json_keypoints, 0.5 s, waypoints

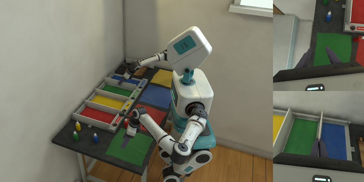R 509 -494 868, 52 -24 -82, -42 -91 0, 5. L 474 254 959, 34 -6 -94, -18 -98 0, 64. Base. Camera 455 1217 2058, -4 -80 -60, -100 5 1
{"right": {"points": [446.2, -464.6, 966.2, 514.0, -482.5, 868.0, 503.3, -505.4, 868.0]}, "left": {"points": [433.2, 261.1, 1072.2, 466.1, 213.0, 959.2, 481.1, 295.6, 959.6]}, "base": [0.0, 0.0, 0.000]}

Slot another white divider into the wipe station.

{"right": {"points": [445.8, -464.6, 951.9, 512.9, -484.8, 854.0, 504.4, -503.2, 854.0]}, "left": {"points": [432.9, 261.0, 1072.3, 465.8, 212.8, 959.3, 480.8, 295.5, 959.7]}}
